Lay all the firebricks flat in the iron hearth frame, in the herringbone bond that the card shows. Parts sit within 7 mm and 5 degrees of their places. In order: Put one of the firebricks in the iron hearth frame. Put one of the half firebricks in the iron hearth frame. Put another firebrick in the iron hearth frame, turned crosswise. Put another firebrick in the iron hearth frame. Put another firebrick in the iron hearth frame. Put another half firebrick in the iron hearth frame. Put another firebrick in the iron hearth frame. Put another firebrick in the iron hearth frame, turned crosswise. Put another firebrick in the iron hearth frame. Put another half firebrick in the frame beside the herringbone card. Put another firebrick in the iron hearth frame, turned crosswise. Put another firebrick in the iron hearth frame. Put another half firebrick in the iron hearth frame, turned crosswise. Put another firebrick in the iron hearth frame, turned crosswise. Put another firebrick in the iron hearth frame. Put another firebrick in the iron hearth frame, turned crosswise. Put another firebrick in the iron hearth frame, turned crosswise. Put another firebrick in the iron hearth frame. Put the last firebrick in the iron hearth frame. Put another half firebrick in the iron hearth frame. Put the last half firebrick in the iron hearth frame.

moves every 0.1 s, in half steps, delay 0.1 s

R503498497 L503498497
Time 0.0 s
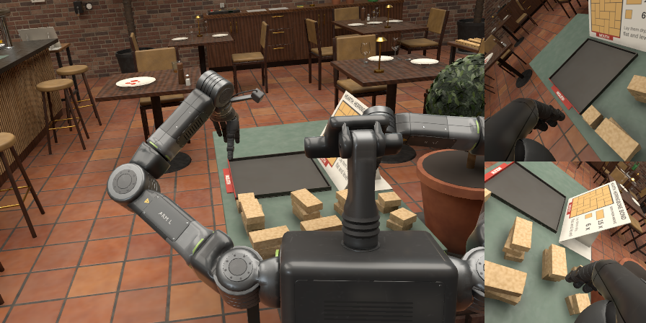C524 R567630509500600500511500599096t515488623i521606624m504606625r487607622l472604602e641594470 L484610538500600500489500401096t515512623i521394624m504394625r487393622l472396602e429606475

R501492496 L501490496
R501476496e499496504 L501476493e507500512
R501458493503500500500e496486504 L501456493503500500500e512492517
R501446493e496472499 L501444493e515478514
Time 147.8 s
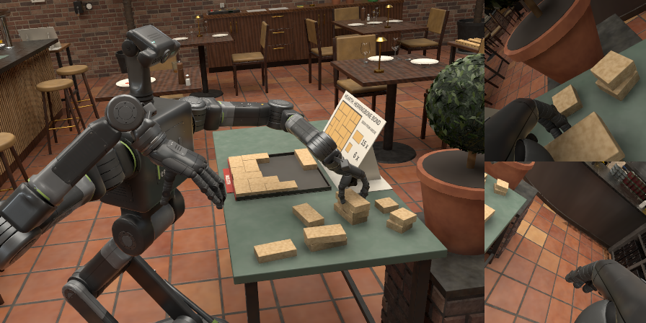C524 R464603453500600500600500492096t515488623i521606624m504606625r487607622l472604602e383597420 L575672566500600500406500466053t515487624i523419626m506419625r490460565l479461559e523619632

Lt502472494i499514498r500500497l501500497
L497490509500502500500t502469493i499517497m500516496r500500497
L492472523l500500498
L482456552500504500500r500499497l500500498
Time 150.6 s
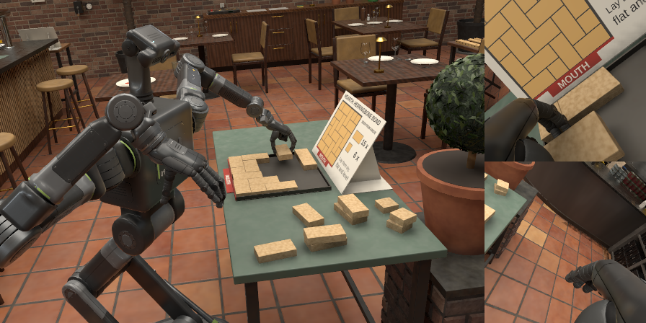C524 R464603453500600500600500492096t515488623i521606624m504606625r487607622l472604602e383597420 L530676684500600500401500489051t516486624i524420625m506420625r490457556l478458551e441583680

L501498496
L503510494500502500500
L501522493
L503528494
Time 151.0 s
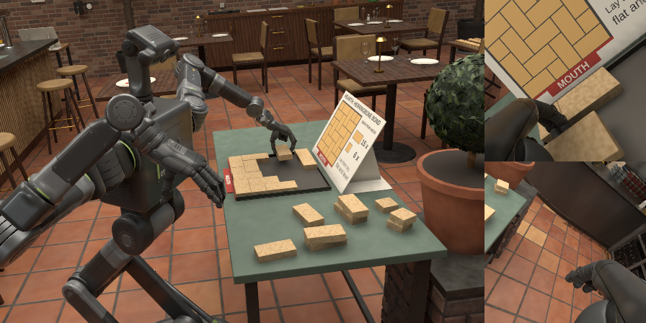C524 R464603453500600500600500492096t515488623i521606624m504606625r487607622l472604602e383597420 L530677683500600500400500490051t516486624i524420625m506420625r490457556l478458551e443584680

L500526497
L500520503t502469492
L499512504
L502506504
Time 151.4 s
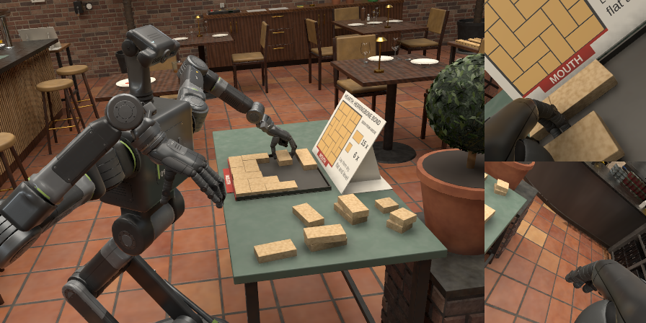C524 R464603453500600500600500492096t515488623i521606624m504606625r487607622l472604602e383597420 L530683684500600499400500490051t516486624i524420625m506420625r490457556l478458551e445586681

L500502500
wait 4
L501500499t501476496i498512499m500512498
L501502499t500492499i499504499m500504499
L500500497t500501500i500499500m500499500
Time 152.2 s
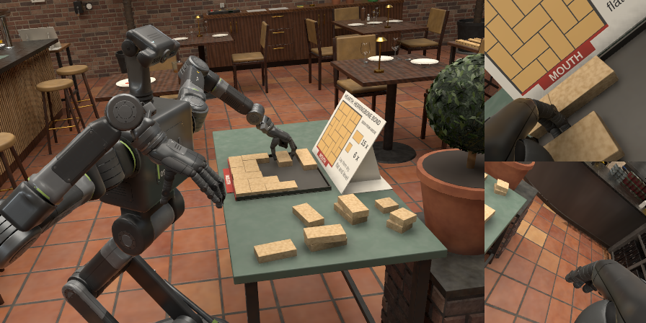C524 R464603453500600500600500492096t515488623i521606624m504606625r487607622l472604602e383597420 L530684684500600500400500490051t516486624i524420625m507420625r490457556l478458551e446586681

L500498497501500499500t500501500m500499500
L499492499502500489500t500502500i500498500m500498500
L496488499503498476500t500502500i500498500m500498500
L494484497502500469500t500506500i500495500m500495500r500501501l500501501
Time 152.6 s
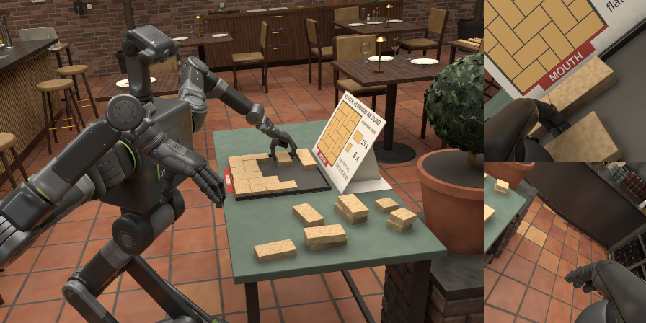C524 R464603453500600500600500492096t515488623i521606624m504606625r487607622l472604602e383597420 L530683684505600501401505490057t515489624i524418625m507418625r490457556l478458551e439590681

L496486496503500470500t500505500i500496500m500496500r500500503
L508492497502500480500t500503500i500498500m500498500r500501504l501502505
L523498499t499500500r500501503l501501503
L530500500t500499500r500503504l501501503
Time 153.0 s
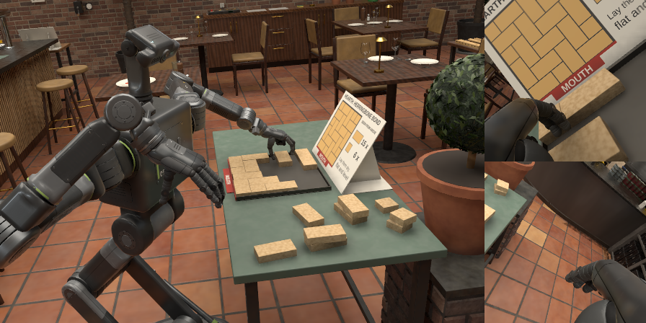C524 R464603453501600500600499492096t515488623i521606624m504606625r487607622l472604602e383597420 L530681684523597502403523490065t515494624i524414625m507414625r490458559l478460554e430601681

L533498500t500498500r500502504l501501504
L531498502t500497500
L530498503r500500502l500500503
L524498503t500497500r500500502
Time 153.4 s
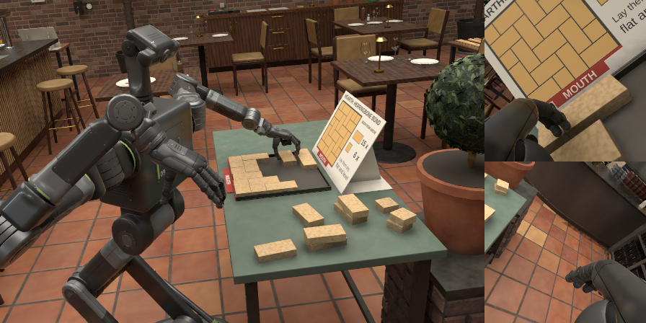C524 R464603453500600500600500492096t515488623i521606624m504606625r487607622l472604602e383597420 L536681684522597502403522490065t515494624i524414625m507414625r490460564l479461558e435601682

L518498501t500497500
hold
Lt500497500
Lt500496500
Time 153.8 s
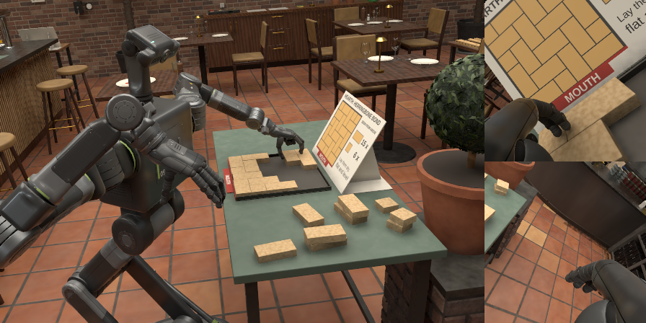C524 R464603453500600500600500492096t515488623i521606624m504606625r487607622l472604602e383597420 L539681685522597502403522490066t515494624i524414625m507414625r490460565l478461559e437601682

Lt500495500
hold
L500494497t500501501i500495500m500495500
L497484497t500502501
L498472487501500501500t500502501
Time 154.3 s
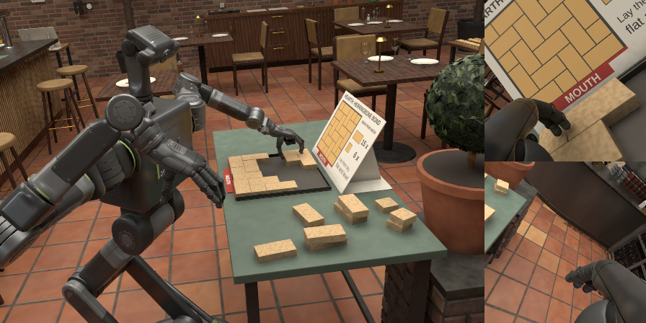C524 R464603453500600500600500492096t515488623i521606624m504606625r487607622l472604602e383597420 L539680685523597502403523490070t515495625i524410625m507410625r490460565l478461559e437600682

L502460469500500503500t500502500
L512456437500498506500t500502499
L522456406499498510500
L530462383498496511500
